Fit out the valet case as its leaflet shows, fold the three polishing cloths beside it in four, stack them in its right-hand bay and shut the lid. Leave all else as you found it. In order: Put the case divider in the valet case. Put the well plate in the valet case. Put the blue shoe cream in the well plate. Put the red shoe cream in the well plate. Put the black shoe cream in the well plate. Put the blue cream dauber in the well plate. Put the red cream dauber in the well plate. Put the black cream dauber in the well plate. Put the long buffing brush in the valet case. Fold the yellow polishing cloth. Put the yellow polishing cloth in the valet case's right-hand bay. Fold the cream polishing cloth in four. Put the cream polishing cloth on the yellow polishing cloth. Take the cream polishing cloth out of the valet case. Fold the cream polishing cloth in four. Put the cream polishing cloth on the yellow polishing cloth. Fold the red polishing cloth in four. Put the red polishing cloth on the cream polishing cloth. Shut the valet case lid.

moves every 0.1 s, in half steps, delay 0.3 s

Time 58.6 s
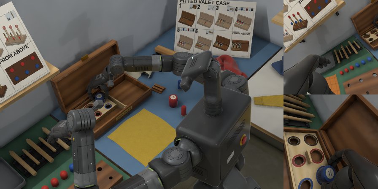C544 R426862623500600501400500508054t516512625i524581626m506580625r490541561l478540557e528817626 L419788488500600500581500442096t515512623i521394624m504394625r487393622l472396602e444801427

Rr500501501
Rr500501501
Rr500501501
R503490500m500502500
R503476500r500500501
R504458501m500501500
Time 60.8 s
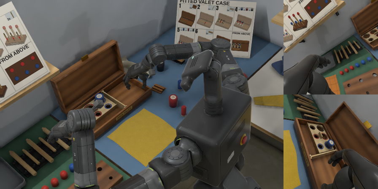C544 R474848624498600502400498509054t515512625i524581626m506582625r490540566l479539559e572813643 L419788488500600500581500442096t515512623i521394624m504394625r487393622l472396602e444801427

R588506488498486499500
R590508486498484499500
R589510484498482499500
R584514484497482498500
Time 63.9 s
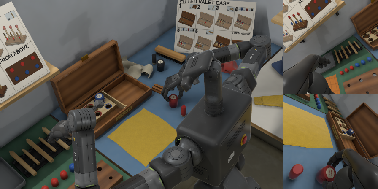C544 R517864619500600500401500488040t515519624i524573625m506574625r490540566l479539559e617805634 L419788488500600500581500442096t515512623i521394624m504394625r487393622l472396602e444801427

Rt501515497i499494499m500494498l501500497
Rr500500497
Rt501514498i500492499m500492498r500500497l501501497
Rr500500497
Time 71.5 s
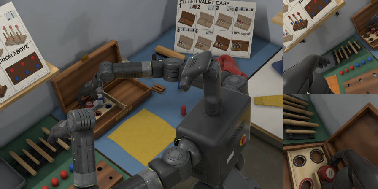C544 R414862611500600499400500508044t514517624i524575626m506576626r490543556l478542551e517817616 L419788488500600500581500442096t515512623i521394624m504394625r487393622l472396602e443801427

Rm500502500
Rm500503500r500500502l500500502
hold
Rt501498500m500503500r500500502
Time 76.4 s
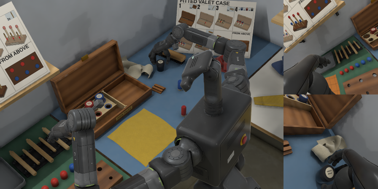C544 R503864688500600500401500513057t515511624i524582626m506583625r490541566l479539559e590816642 L419788489500600500581500442096t515512623i521394624m504394625r487393622l472396602e443801427

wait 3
Rt500505500i500495500m500495500
hold
Rt500505500i500495500m500495500
Rt500504500i500495500m500495500
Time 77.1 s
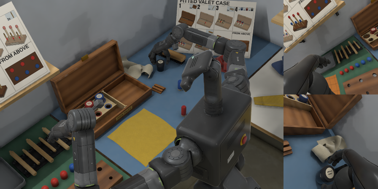C544 R503864688500600500401500513056t515511624i524582626m506582625r490541566l479539559e590816642 L419788489500600500581500442096t515512623i521394624m504394625r487393622l472396602e443801427

Rt500504500i500495500m500495500
Rt500504500i500494500m500495500
Rt500504500i500494500m500495500
Rt500499500i500499500m500495500
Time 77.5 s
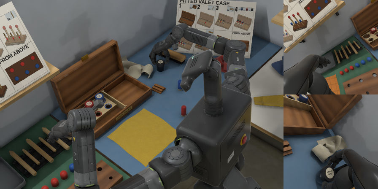C544 R503864688500600500401500513043t515517624i524575626m506575625r490541566l479539559e590816642 L419788489500600500581500442096t515512623i521394624m504394625r487393622l472396602e443801427

Rt500504499i500498499m500499499
Rt500510499i499496499m500498499r500500498l500501498
Rt501512498i499495499r500500497l501500497
Rm500497499l501500497
Ri500493499m500495499r500500497l501500497
R500496500t501510499r500500497
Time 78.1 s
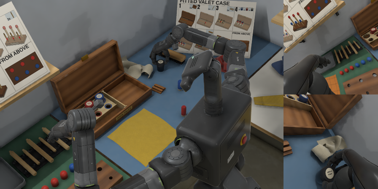C544 R503864688500600500401500513038t515519624i524571625m506572625r490541565l479539559e590816642 L419788489500600500581500442096t515512623i521394624m504394625r487393622l472396602e443801427

R500484500m500494499l500500498
R501468498t501511498r500500497l500500498
R501450498t501512498l500501498e503478502
R498438496t501513498r500501497l500501498
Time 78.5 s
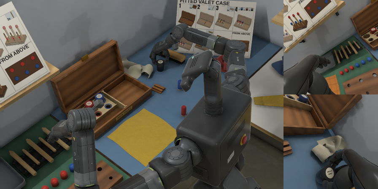C544 R503864688500600500401500513037t515520624i524571626m506572625r490540561l479539555e590816642 L419788489500600500581500442096t515512623i521394624m504394625r487393622l472396602e443801427

R491434488t501514497i499493498m500494498
R483442476t501515497i499492498l500501499
R470460461r500501499l500501499
R457478448
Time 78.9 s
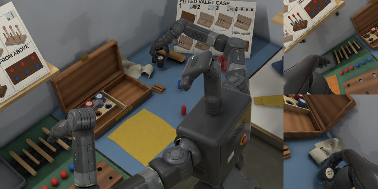C544 R503855688500600500401500513037t515519624i524571626m506571625r490541558l479540553e590812643 L419788489500600500581500442096t515512623i521394624m504394625r487393622l472396602e443801427

R449490439r499501499l500501499
R445492437
R447492435
R447492435
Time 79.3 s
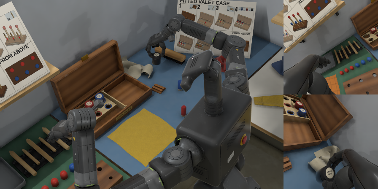C544 R497847681500600500401500513036t515520624i524571625m506571625r490542557l478541551e588811643 L419788489500600500581500442096t515512623i521394624m504394625r487393622l472396602e443801427

R447492438e468496502
R447492438
R447492435
R447494435500502500500
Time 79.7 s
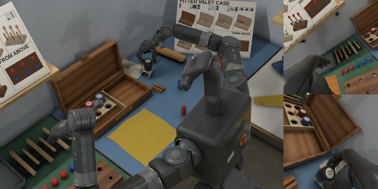C544 R485846667500600500401500513036t515520624i524571625m506571625r490542556l478542551e582812644 L419788488500600500581500442096t515512623i521394624m504394625r487393622l472396602e443801427

R444496438
R445498441
R443498440
R443498440
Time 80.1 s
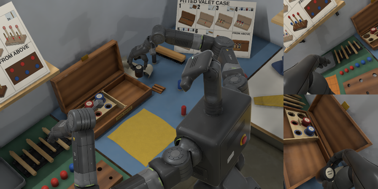C544 R474845654500600500401500514036t515520624i524571625m506571625r490542556l478542551e574811644 L419788488500600500581500442096t515512623i521394624m504394625r487393622l472396602e443801427

R443498440502502501500e443496488
R443498440
R445498441
R445500441
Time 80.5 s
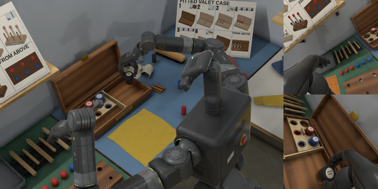C544 R461845642500600500401500514036t515520624i524571625m506571625r490542556l478542551e562812642 L419788488500600500581500442096t515512623i521394624m504394625r487393622l472396602e443801427

R445498441500502500500t502515497r500501500
R445498441
R443500440
R443500440e438492469
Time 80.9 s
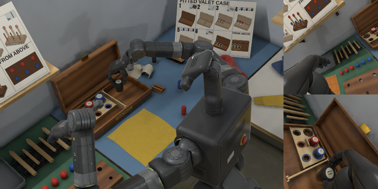C544 R449845629500600500401500515036t515520624i524571625m506571625r490542556l478542551e549812639 L419788488500600500581500442096t515512623i521394624m504394625r487393622l472396602e444801427

R445498441499502502500
R445496444
R445498444
R442498444
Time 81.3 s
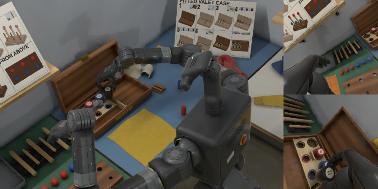C544 R437846617501600500401501516036t516520624i524571625m506571625r490543556l478542551e536812632 L419788488500600500581500442096t515512623i521394624m504394625r487393622l472396602e444801427

R437500453
R432502464502502501500
R429506477
R427510486
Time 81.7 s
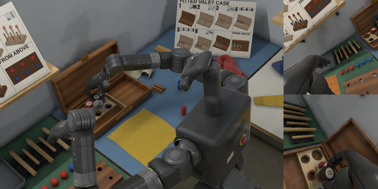C544 R424846605501600499401501516036t516520624i524571625m506571625r490543556l478542551e523811623 L419788488500600500581500442096t515512623i521394624m504394625r487393622l472396602e443801427

R438516492e447480425
R455522495e460480438
R477524500e480490464
R493528502e491502485
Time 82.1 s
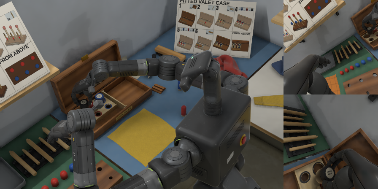C544 R409848599501600500402501517036t516520624i524571625m506571625r490543556l478542551e510809609 L419788488500600500581500442096t515512623i521394624m504394625r487393622l472396602e443801427

R502516504e498502499
hold
hold
hold
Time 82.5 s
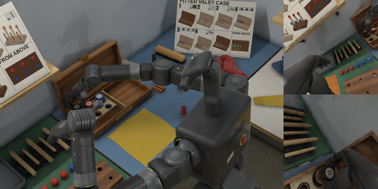C544 R402854598501600500401500517036t516520624i524571625m506571625r490543556l478542551e505807600 L419788488500600500581500442096t515512623i521394624m504394625r487393622l472396602e443801427

hold
hold
R504498501
R506498502
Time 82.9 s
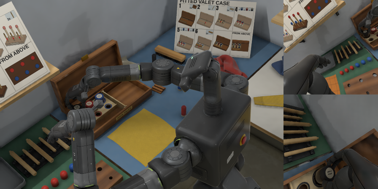C544 R402855598500600500402500517036t516520624i524571625m506571625r490543556l478542551e505807601 L419788488500600500581500442096t515512623i521394624m504394625r487393622l472396602e443801427

hold
hold
hold
R503498500
R506500499502500501500
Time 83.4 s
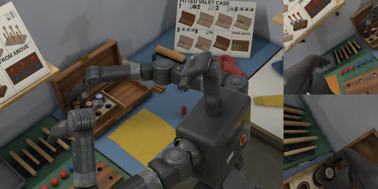C544 R403855598500600500402500517036t516520624i524571625m506571625r490543556l478542551e505807601 L419788488500600500581500442096t515512623i521394624m504394625r487393622l472396602e443801427

R506504499
R504508501502500501500
R503510500
R503512500
R504514501
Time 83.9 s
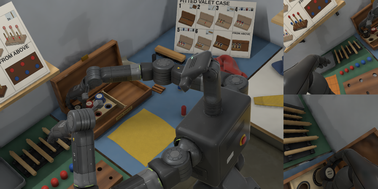C544 R403855598500600501402500517036t516520624i524571625m506571625r490543556l478542551e506807602 L419788488500600500581500442096t515512623i521394624m504394625r487393622l472396602e443801427

R504514501
R504512501
R503510500
R503508500
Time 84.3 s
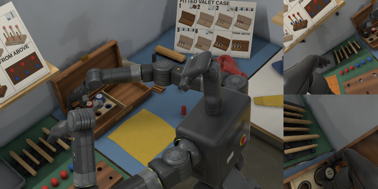C544 R403859598500600501402499517036t516520624i524571625m506571625r490543556l478542551e506809602 L419788488500600500581500442096t515512623i521394624m504394625r487393622l472396602e443801427

R503504500
hold
hold
hold
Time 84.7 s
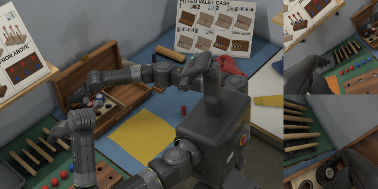C544 R403861598500600501402499517036t516520624i524571625m506571625r490543556l478542551e506810602 L419788488500600500581500442096t515512623i521394624m504394625r487393622l472396602e443801427

R503498500t501508499i499496500m500497499
Rt500501500i500499500m500499500
Rt500499500i500501500m500501500
Rt500498500i500501500m500502500
Rt500498500i500502500m500502500
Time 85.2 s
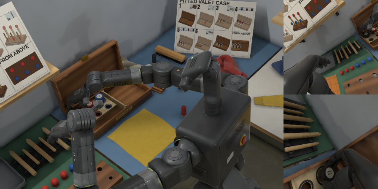C544 R403862598500600501402499517037t516520624i524571626m506572625r490543556l478542551e506811601 L419788488500600500581500442096t515512623i521394624m504394625r487393622l472396602e443801427

Rt500498500i500503500m500503500
Rt500494500i500508500m500508500r500498503l500499503
Rt500496500m500507500r500497504
Ri499505500r500497504l501498506
Rt499500500r500499505l501499503
Rr500500504l500500503
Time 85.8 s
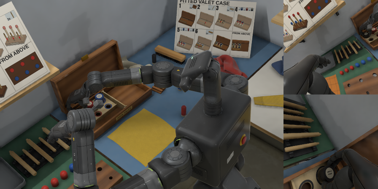C544 R403862598500600501402499517046t516515625i525576626m507577626r490542557l478542551e506811601 L419788488500600500581500442096t515512623i521394624m504394625r487393622l472396602e443801427

Rr500501503l500500502
Rr500500502
Rr500500502
Rl501500501
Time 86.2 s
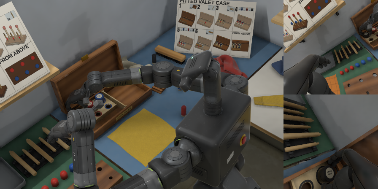C544 R403862598500600501402499517053t515513625i524581626m507581625r490540563l478540556e506811601 L419788488500600500581500442096t515512623i521394624m504394625r487393622l472396602e443801427

R504494501
R504482501
R504466501l500499501
R506448499
R507440501
R506456502
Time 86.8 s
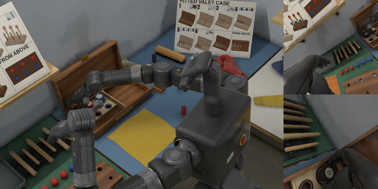C544 R403861599500600501402499517053t515513625i524581626m507581626r490540566l479540559e506810602 L419788488500600500581500442096t515512623i521394624m504394625r487393622l472396602e443801427

hold
R504496501
hold
hold
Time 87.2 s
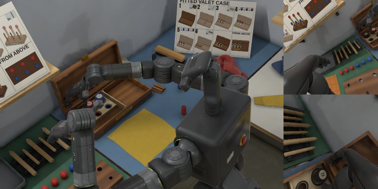C544 R403851599499600501402499517053t515513625i524581626m507581626r490540566l478539559e506806603 L419788488500600500581500442096t515512623i521394624m504394625r487393622l472396602e443801427

R525484510t500505500i500495500m500495500
R551472520e541488561
R575474531t500505500i500495500m500495500e557486580
R585486534t500504500i500495500m500495500
